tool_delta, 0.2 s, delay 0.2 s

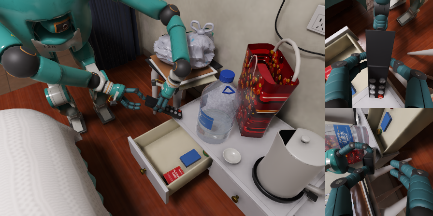R -115 663 674, 86 50 -7, -50 86 6, 47, tips 0 -30 144, 12 34 146, -12 34 146. L -33 675 668, -44 90 4, 8 -1 100, 43, tips 0 30 145, 12 -31 146, -12 -31 146. Camera 1086, -1 72 69, 100 2 0

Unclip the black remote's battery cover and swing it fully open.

R500494501501500500512t500488502i500500500m500500500 L501500503500500500485t500467486i500528491m500527491
